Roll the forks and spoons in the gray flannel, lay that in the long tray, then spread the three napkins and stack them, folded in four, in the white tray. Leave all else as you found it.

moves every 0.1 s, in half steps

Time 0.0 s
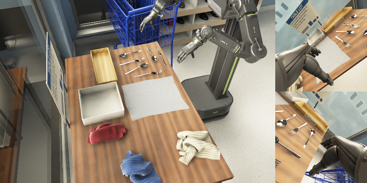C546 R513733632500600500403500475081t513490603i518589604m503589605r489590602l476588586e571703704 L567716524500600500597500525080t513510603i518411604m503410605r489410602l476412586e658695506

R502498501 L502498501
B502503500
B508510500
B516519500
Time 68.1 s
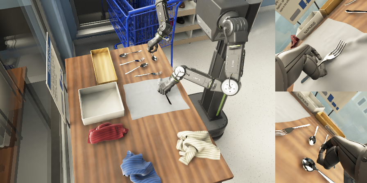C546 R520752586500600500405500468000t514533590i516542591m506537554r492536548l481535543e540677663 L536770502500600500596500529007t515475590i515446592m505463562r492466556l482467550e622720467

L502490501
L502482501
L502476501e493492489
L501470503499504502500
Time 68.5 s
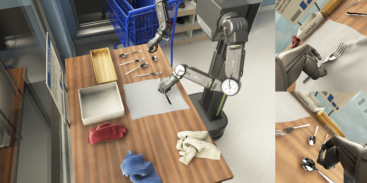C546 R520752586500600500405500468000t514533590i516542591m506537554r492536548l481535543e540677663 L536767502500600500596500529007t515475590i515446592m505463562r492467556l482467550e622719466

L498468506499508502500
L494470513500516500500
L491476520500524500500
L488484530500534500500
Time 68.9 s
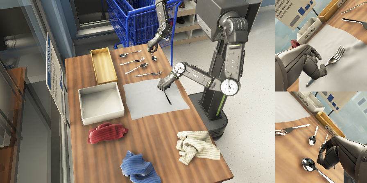C546 R520752586500600500405500468000t514533590i516542591m506537554r492536548l481535543e540677663 L535763505500600500598500519007t515475590i515446592m505463562r492467556l482467550e620718464

L484490535500540500500
L481494538500546500500
L480494540500548500500
L480494540500550500500
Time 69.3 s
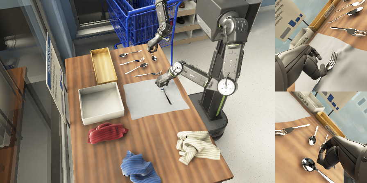C546 R520752586500600500405500468000t514533590i516542591m506537554r492536548l481535543e540677663 L532762511500600499600500493007t515475590i515446592m505463562r492467556l482467550e615716462

L480494540502548501500
L480494540502548501500
L482494542502548501500
L482494542500550500500
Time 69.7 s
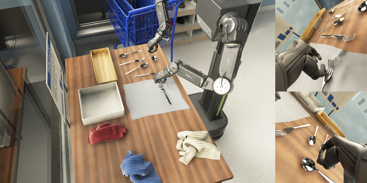C546 R520752586500600500405500468000t514533590i516542591m506537554r492536548l481535543e540677663 L529761518500600500594500466007t515475590i515446592m505463562r492467556l482467550e609714461

L482494542500550500500
L480494540502550501500
L480494540502548501500
L480494540502548501500
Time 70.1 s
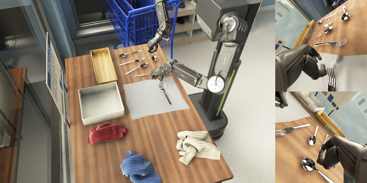C546 R520752586500600500405500468000t514533590i516542591m506537554r492536548l481535543e540677663 L525760525500600500581500441007t515475590i515446592m505463562r492467556l482467550e600711461

L480494542500548500500
L480494542500548500500
L480492542500548500500
L480492540502548501500
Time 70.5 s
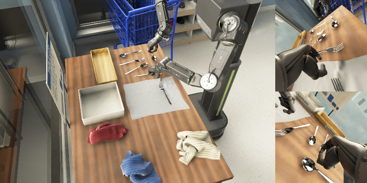C546 R520752586500600500405500468000t514533590i516542591m506537554r492536548l481535543e540677663 L521760532500600499561500421007t515475590i515446592m505463562r492467556l482467550e591709464

L482494541500548500500
L482494541500550500500
L482494542500548500500
L480494540500548500500
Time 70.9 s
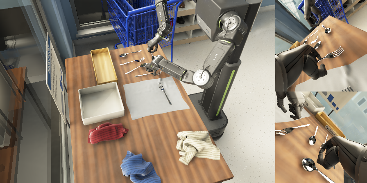C546 R520752586500600500405500468000t514533590i516542591m506537554r492536548l481535543e540677663 L518759539500600499537500407007t515475590i515446592m505463562r492467556l482467550e582707468

L481496538502544501500
L485502533500538500500
L488508530500528500500
L491516522500518500500
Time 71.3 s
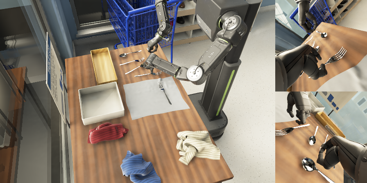C546 R520752586500600500405500468000t514533590i516542591m506537554r492536548l481535543e540677663 L515760545500600500516500401007t515475590i515446592m505463562r492467556l482467550e575706475

L492522516
L496524513500504500500
L497524509
L497518508
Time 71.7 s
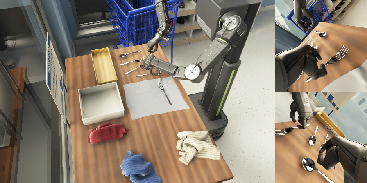C546 R520752586500600500405500468000t514533590i516542591m506537554r492536548l481535543e540677663 L514764547500600500513500401007t515475590i515446592m505463562r492467556l482467550e573707480

L499512504
L499506502
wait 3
L503500499
L503502499
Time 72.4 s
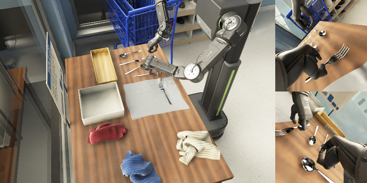C546 R520752586500600500405500468000t514533590i516542591m506537554r492536548l481535543e540677663 L514765547500600500513500401007t515475590i515446592m505463562r492467556l482467550e573707481

L503506499
L503508499
L503512499
L503512499
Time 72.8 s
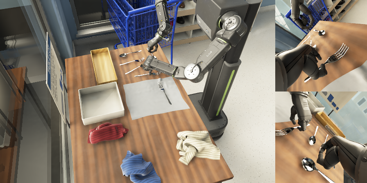C546 R520752586500600500405500468000t514533590i516542591m506537554r492536548l481535543e540677663 L514767547500600500514500401007t515475590i515446592m505463562r492467556l482467550e573708481

L502514501
L502512501
L503512499
L503512499
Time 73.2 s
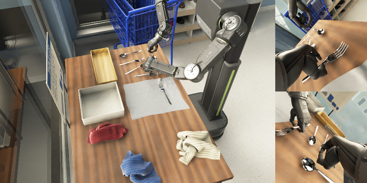C546 R520752586500600500405500468000t514533590i516542591m506537554r492536548l481535543e540677663 L513769547500600500513500401007t515475590i515446592m505463562r492467556l482467550e573709483

L503510499
hold
L503502499
hold
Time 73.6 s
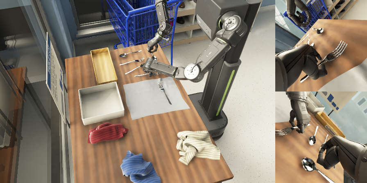C546 R520752586500600500405500468000t514533590i516542591m506537554r492536548l481535543e540677663 L514771547500600500514500401007t515475590i515446592m505463562r492467556l482467550e573709483

hold
Lt500496500i501505500
hold
Li501505500
Lt500498500i500505500
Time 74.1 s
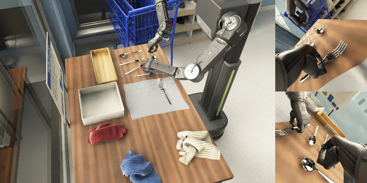C546 R520752586500600500405500468000t514533590i516542591m506537554r492536548l481535543e540677663 L514771547500600500514500401002t515472590i515450592m505463562r492467556l482467550e573709483

Lt500498500i500505500
Lt500498500i500505500
Lt500501500i500501499
Lt500498499i500503498m500500499r500500499
Lt501497498i501504497m500500497r500500497l500500498
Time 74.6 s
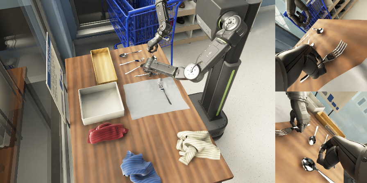C546 R520752586500600500405500468000t514533590i516542591m506537554r492536548l481535543e540677663 L514771547500600500514500401000t515471590i516455592m505463562r492467555l482467550e573709483

hold
Lt501496498i501504498m500500497l501500498
Lm500500497r500500498l501499498
Lt500496499r500500498
Lm500500497r500500498l500500498
